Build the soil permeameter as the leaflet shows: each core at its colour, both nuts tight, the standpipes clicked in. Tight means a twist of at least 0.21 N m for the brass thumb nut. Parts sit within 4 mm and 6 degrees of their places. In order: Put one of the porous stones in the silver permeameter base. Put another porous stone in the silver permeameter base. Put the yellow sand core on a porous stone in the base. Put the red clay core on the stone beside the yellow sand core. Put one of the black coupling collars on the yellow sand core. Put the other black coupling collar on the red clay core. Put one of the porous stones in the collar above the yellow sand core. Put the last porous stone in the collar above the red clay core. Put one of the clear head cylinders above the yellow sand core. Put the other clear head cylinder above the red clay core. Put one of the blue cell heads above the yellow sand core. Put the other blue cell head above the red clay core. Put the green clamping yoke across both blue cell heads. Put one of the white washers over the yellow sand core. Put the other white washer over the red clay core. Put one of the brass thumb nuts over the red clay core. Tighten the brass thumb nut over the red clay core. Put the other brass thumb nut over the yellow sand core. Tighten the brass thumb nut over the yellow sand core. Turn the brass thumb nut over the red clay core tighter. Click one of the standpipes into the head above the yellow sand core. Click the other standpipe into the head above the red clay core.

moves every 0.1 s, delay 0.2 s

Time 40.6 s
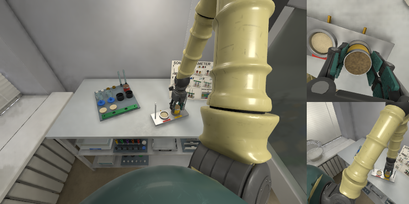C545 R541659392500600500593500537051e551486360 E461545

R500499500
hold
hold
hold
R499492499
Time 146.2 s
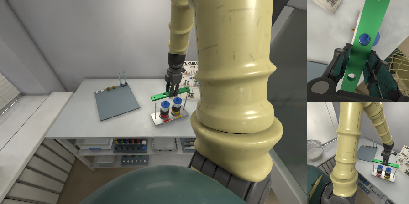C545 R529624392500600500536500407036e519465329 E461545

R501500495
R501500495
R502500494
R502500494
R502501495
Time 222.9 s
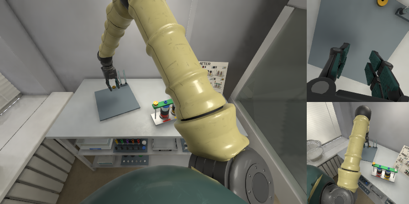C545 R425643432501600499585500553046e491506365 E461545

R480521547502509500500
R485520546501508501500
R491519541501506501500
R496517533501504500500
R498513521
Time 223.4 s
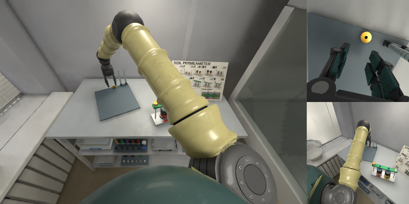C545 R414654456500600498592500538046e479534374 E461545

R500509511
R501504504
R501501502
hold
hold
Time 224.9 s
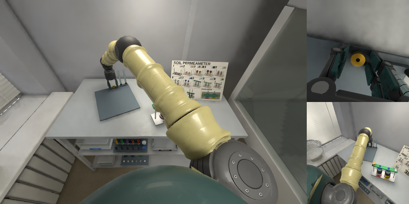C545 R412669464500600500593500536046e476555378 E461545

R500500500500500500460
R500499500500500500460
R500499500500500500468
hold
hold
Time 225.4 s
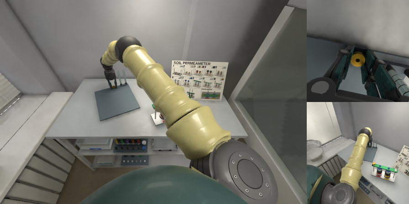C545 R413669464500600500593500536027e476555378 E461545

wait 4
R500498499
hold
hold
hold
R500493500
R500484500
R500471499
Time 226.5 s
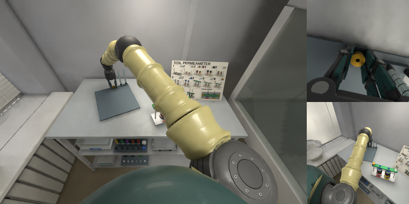C545 R413668464500600500593500536027e476555378 E461545

R501462497e509473498
R505458490500501500500e512460495
R511461480500502500500
R519467470499505500500
R526472464499508500500
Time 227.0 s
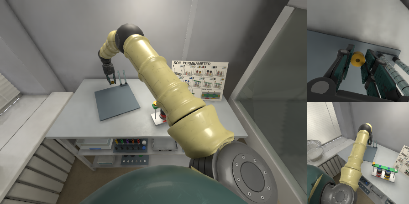C545 R414653462500600500594500535027e479542377 E461545

R532477463499510500500
R536480464499510499500
R539484466499510499500
R540486467499511499500
R543487469499511499500
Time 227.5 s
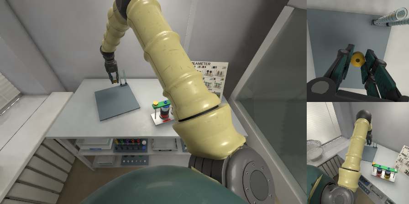C545 R428639445499600501598500522027e489511367 E461545

R544488471499510499500
R545490473499510500500
R546490475499511500500
R548491477499511499500
R549491478499511499500e525477485
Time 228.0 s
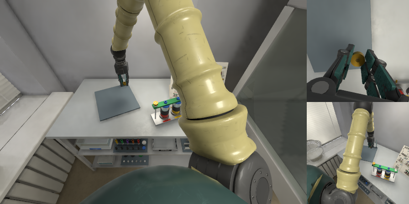C545 R451632429499600501600501502027e501491357 E461545

R549491479499511499500e527479486
R549492481499510499500
R550493483500511499500
R551493484500511499500
R551493484499511499500
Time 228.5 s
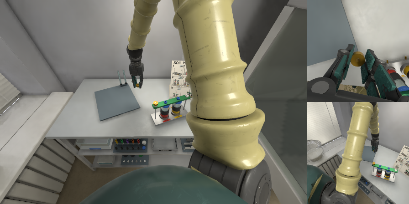C545 R478627417500600500598500482027e515478348 E461545

R551493485499510500500
R552494487500510500500
R552494488500511499500
R552495488499511499500
R551495489499510499500
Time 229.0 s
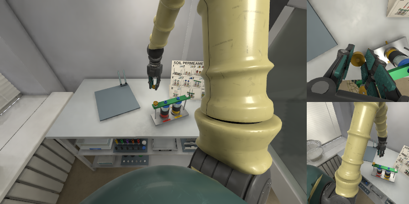C545 R503624409499600500593501465027e530470340 E461545

R552495490500510499500e525493490
R552496490500510499500e524493490
R551497490500510499500e523495491
R549498490500508499500e522497492
R542500492500505499500e519498494
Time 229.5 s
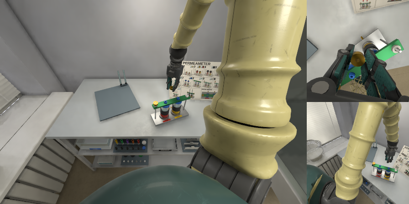C545 R534622403499600500584501445027e544466334 E461545

R534502493500503499500e515500497
R523503495e510501500
R513503497500501499500e505502502
R506503499e501502503
R502503500e500502503
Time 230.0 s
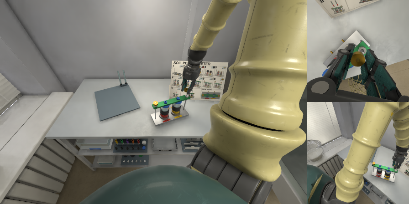C545 R555622398499600500578501438027e556465331 E461545

R501501500e500501501
hold
hold
hold
R500501500
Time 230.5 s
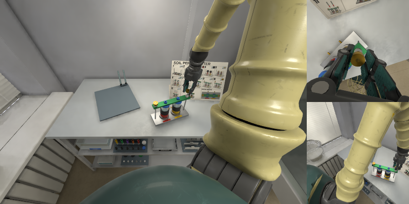C545 R557623398500600500578500437027e556465332 E461545

R501503499
R501504498
R500504498
R500504499
R500505500
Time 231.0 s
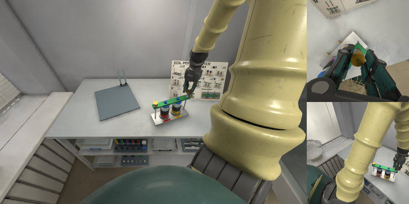C545 R557625398500600500578500437027e556466333 E461545

R500505500
R499505500
R499505499
R499505499
R500503499
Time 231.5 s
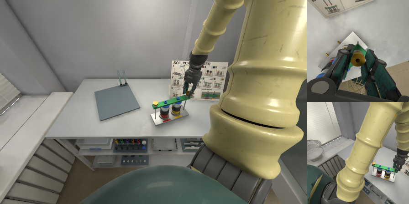C545 R557628398500600500578500437027e556467335 E461545

hold
hold
R500499499500521500500
R500499500500542500500
R500499500499551499500
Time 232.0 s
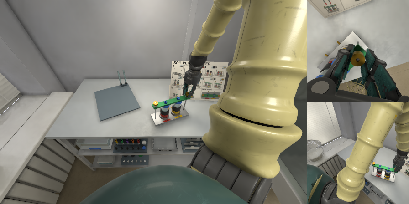C545 R557629397500600500578500437027e556468336 E461545

R500498500499551499500e461502504
R501498500500551499500
R501498500500551499500
R501498500499551499500
R501497500499551499500
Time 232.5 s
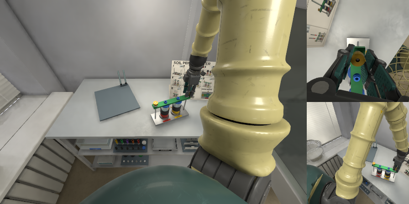C545 R557629397499600500501500400027e539468339 E461545

R501497500499551499500e454510506
R501497500499551499500
R502497500500551499500
R502497501500550499500
R502497501500550499500
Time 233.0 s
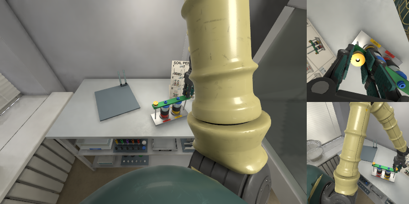C545 R557630397499600500419499442027e516473342 E461545

R502497501500551499500
R502497501500551499500
R502497501500548498514
R502497501500530498500
hold
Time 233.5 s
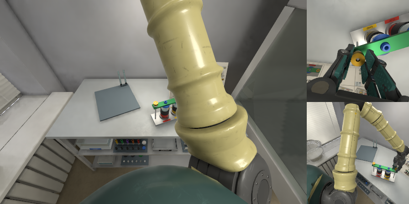C545 R557630397498600500405498532027e493485346 E461545

hold
R501500499500497500500
R500500499500478500500
R500499499500458500500
R500499499500449500500
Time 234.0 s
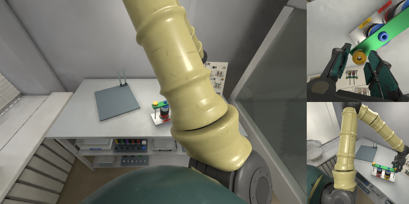C545 R557629397500600500416500554041e487489346 E461545

R501500499500448500500
R499500500500447500500e547477492
R499499500500448500500
R500499500500448500500
R500499500500447500500
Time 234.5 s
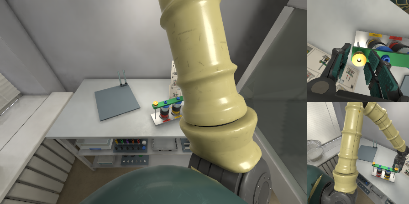C545 R557629397500600500405500468041e508477343 E461545

R499500500500447500500
R499500500500448500500
R499500500500449501500
R498499500500448501500e545493494
R499499500501448500500
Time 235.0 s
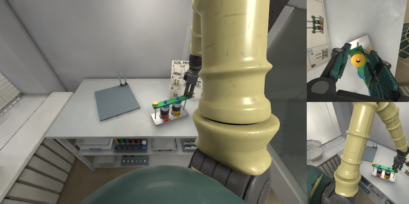C545 R557629397500600500475500403041e530470340 E461545

R499500500501447500500
R499500499500448500500
R499500499500449500500
R499500499500448500500
R499499499500447500500e542505495
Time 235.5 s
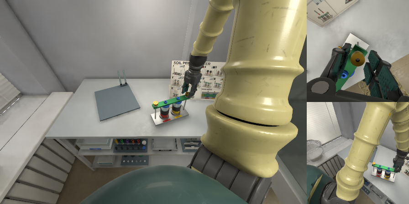C545 R557629398500600500568500427041e552468337 E461545

R499499500500448500500
R499500500500452500500
R499500499500470500500
hold
R499499499500499500500
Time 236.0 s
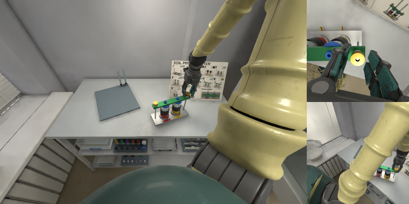C545 R557629398500600500600500507041e573471335 E461545

hold
R500500500500501500460
R500501500
R499501500500503500500e489498502
R499500500500520500500e472494504
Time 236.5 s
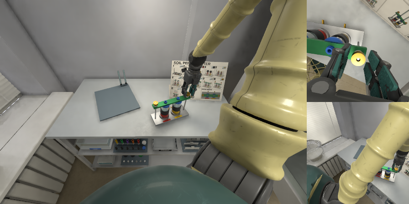C545 R557629398500600500597500524041e576471334 E461545

R499500500500538500500
R499500500500548500500
R500500500500551499500
R500500500500553499500
R500500500500553499500
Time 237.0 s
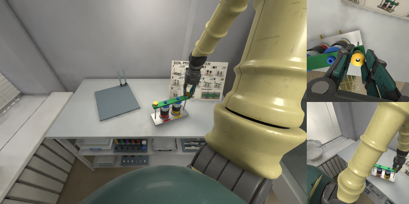C545 R557629398499600500597500477027e562469336 E461545

R500500500499553499500
R501500501499552499500
R501500501500552499500e461504505
R501500500500553499500
R501500501500552499500
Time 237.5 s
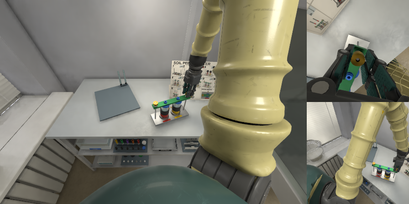C545 R557629398499600500533500406027e540468339 E461545

R501499501500552499500
R501499501499552499500
R501499501499552499500
R501499501500552499500e452518506
R501499501500552499500
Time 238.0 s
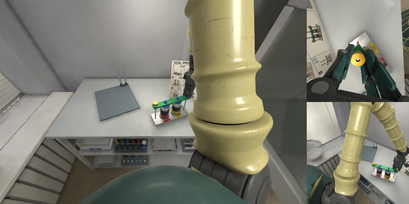C545 R557629397499600500446500416027e519473342 E461545

R502499501500552499500
R502499501499552499500
R502499501499552499500
R502499501500551498515
R502499501500535498514
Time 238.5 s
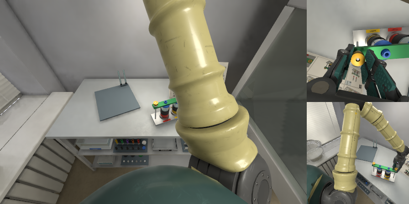C545 R557629397499600500400499508027e494484346 E461545

R502499501500514499500
hold
hold
hold
hold
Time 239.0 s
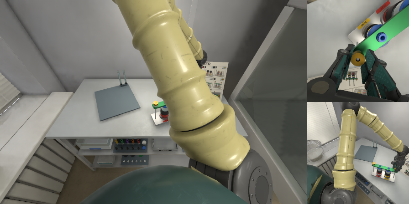C545 R556630397499600500418499557027e483492347 E461545

hold
R499499499500498499500
R499499499500482500500
R500500499500461500500
R502500499500450500500
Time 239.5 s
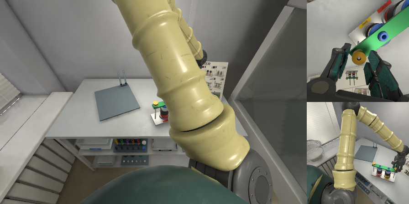C545 R557629398500600500417500556041e482492347 E461545

R501499499500447500500
R499499500500448500500
R499500500500448500500
R500500500500448500500
R500500500500448500500
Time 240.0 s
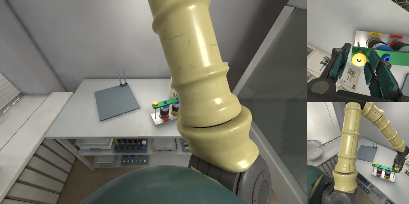C545 R557629397500600500402500481041e501480344 E461545

R499499500500448500500
R499499500500448500500e548486494
R499499500500448501500
R500500500500448501500
R499500500500448500500
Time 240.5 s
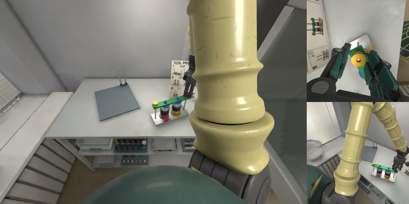C545 R557629398500600500472500404041e526471341 E461545

R498500500501448500500
R498499499500449500500
R500500499500448500500
R499500500500447500500
R499500500500448500500
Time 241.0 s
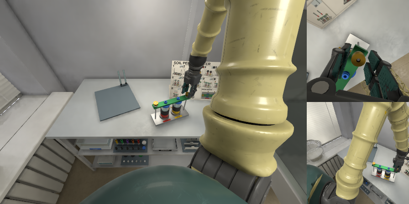C545 R557630398500600500557500418041e548468338 E461545

R498499499500449500500
R499499499500449501500e542506494
R500500499501466501500
R500500499501487500500
hold
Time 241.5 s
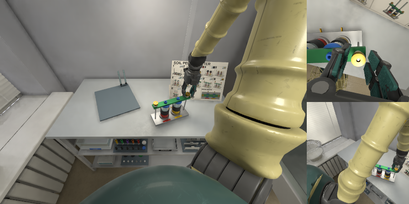C545 R557629398500600500599500513041e568470336 E461545

hold
hold
hold
R500501500
R500501500
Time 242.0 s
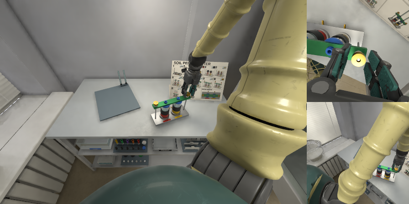C545 R557629398500600500597500524041e571470335 E461545

hold
hold
R500499500500500500460
hold
hold
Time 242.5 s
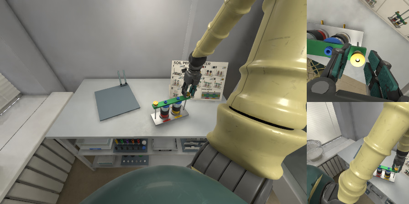C545 R557630398500600500597500524041e570470335 E461545

hold
R500500499500501500500
R500500499500518500500e490498502
R500500499499539500500
R500500500499549500500
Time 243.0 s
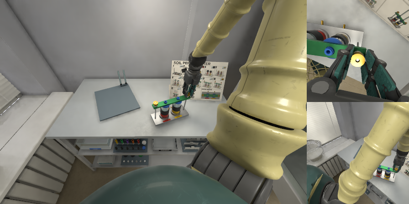C545 R557629398500600500597500523027e571470335 E461545

R500500500499552499500
R501500500500553499500
R501499500500553499500
R501499500499552498500
R501499501499552498500e458503505
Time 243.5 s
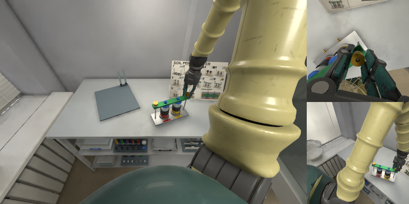C545 R557630398499600500586501449027e554468338 E461545

R501499501499552499500
R502499501500553499500
R502499501500552499500
R502499501499552499500
R502499501499552499500
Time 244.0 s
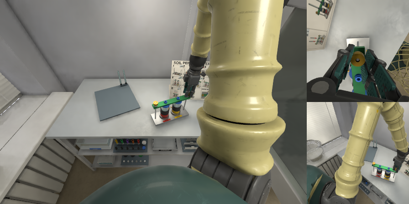C545 R557630397499600500494500400027e533469340 E461545

R502499501499553498500
R502499501499552498500
R502499501500552498500
R503499501500553499500
R503498501500553499500
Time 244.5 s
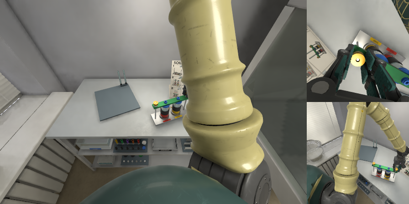C545 R557630397499600500413499451027e508477344 E461545

R503498501500552498500
R503498501500551498514
R503498501500535498500
R503499500500514499500
hold
